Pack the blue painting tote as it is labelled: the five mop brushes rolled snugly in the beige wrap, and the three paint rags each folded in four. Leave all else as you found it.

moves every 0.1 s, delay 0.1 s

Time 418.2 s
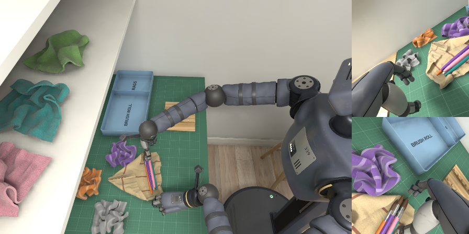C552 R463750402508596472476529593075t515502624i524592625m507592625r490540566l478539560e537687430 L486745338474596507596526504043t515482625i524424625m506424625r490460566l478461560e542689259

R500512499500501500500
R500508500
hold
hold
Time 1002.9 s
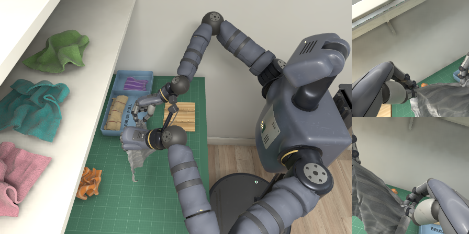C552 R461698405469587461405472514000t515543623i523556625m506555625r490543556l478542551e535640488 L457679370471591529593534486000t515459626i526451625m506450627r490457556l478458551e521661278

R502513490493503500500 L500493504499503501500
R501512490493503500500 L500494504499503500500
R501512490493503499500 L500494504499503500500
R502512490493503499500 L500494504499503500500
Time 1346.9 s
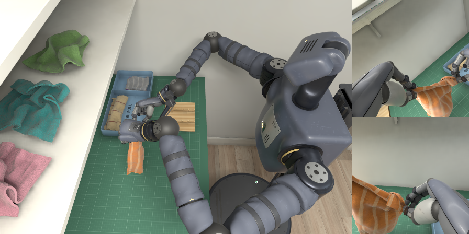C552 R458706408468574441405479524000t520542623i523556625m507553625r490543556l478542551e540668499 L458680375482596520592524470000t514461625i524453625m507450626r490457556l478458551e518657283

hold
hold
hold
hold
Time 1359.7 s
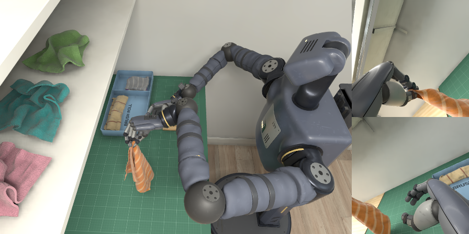C552 R472718419471534410405500531024t515528624i523566625m506566625r490541565l479539560e565690510 L460676366454579460589544484000t514461625i524453625m507451625r490457556l478458551e513641301

R499500500499495500500 L509499499504513496500
R500501500499495500500 L509500499504513495500
R500500500500495500500 L509500500503514495500
R499500500500495500500 L509500500503514496500
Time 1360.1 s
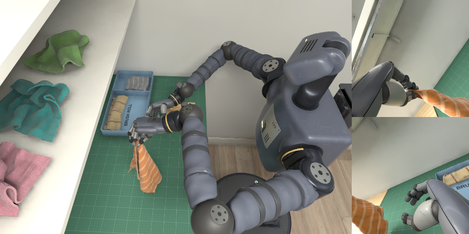C552 R472719419478533408403500523024t515528624i523566625m506566625r490541565l479539560e564688510 L463676366453584474587539469000t513461625i524453624m507451625r490457556l478458551e517643290

R499501500500495500500 L509499500504513496500
R500501500500495500500 L509499500504513495500
R500500500500495500500 L509500500503513495500
R500500500499495500500 L508500500501513496500e512500482
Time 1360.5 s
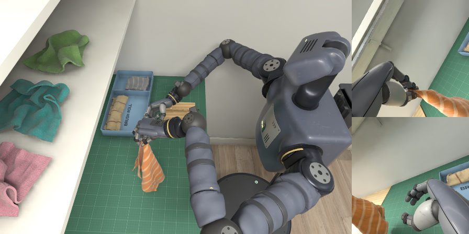C552 R472719419485533407401500516024t515528624i523566625m506566625r490541565l479539560e562685510 L467676367454588488581535454000t513461625i524454624m507451625r490457556l478458551e521646281

R500501500499496500500 L506500501500514497500
R500501500500496500500 L506499501500514497500
R499500500500496500500 L506500500500514496500
R499500499499496500500 L506500500500514496500
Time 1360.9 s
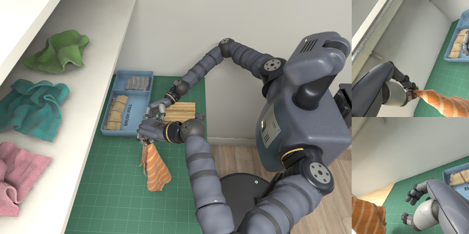C552 R472719419491532406400500509024t515528624i523566625m506566625r490541565l479539560e560684510 L471676368458591497572532438000t513461625i524454624m507451625r490457556l478458551e526646275

R500501499499496500500 L506500500499514497500
R500501500500496500500 L506499501499514497500
R500500500500496500500 L506499502500514497500
R500500500499496500500 L506500501500514497500
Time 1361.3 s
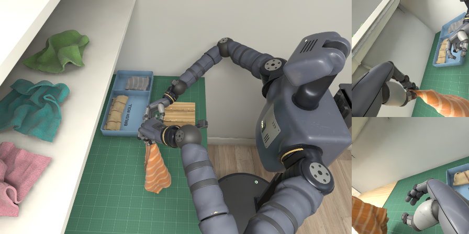C552 R472720418497531405400500503024t515528624i523566625m506566625r490541565l479539560e558683509 L473676368462593504559527424000t512461625i524454624m507451626r490457556l478458551e529648271

R500500500499496500500 L506500500500514496500
R500500500500496500500 L506500501499514496500
R500501500500496500500 L505500501499514497500
R500501499500496500500 L505500501500514497500
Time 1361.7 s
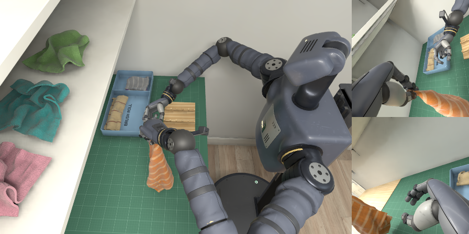C552 R472720418503531405400500497024t515528624i523566625m506566625r490541565l479539560e557682509 L476676369469594511543524413000t512461625i524454624m507450626r490457556l478458551e530649269

R500501499500496500500 L506499501500514497500
R500500499499496500500 L506500501500514497500
R500500500499496500500 L505500501499514497500e496502504
R500500500499496500500 L505500502499514497500
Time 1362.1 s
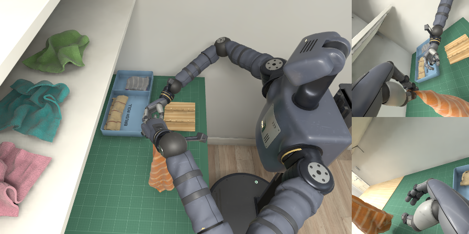C552 R473720418509530405400500491024t515528624i523566625m506566625r490541565l479539560e555681508 L479676370476596517525523406000t512461625i524454624m507450626r490457556l478458551e529652269

R500500500500495500500 L505499502499514497500
R500501499500496500500 L504500502499514497500
R500501499500496500500 L503500501499513498500
R500501499499496500500 L504500501499513499500
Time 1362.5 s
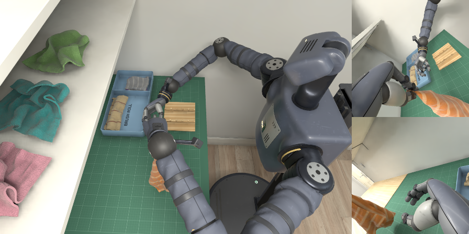C552 R473720418515529406401500485024t515528624i523566625m506566625r490541565l479539560e553681507 L481676371484597520505521402000t512461625i523455624m507450626r490457556l478458551e527654272

R500500499499496500500 L504500501499513499500
R501500499500496500500 L503500501499513500500
R501500499500496500500 L503500502499513500500
R500501498499496500500 L503500501499513500500
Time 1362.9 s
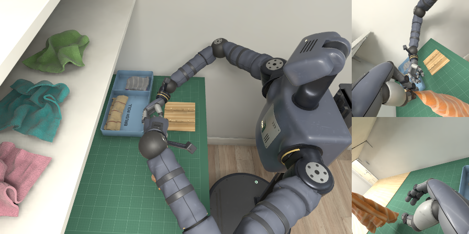C552 R473720418521529406402500479024t515528624i523566625m506566625r490541565l479539560e551681505 L483676371489597521486519403000t512461625i523455624m507450626r490457556l478458551e524656275

R500501498499496500500 L503500501499513500500
R501500499500496500500 L503500501499513500500e494498509
R501500499500496500500 L503500502498513500500
R501501499499496500500 L503499502498512500500
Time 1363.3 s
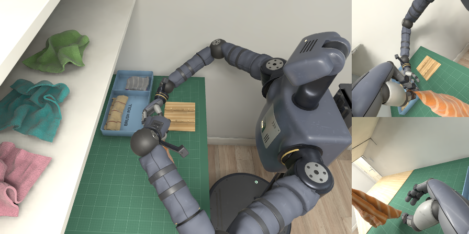C552 R473721417526528408404500473024t515528624i523566625m506566625r490541565l479539560e549681504 L484677372493597521467518407000t511461625i523455624m507450626r490457556l478458551e520657279

R500501499499497500500 L502500502499512500500
R500500499500497499500 L502500501499513500500
R500500498500496499500 L503500501499513500500
R501500498500496500500 L503500502499513500500
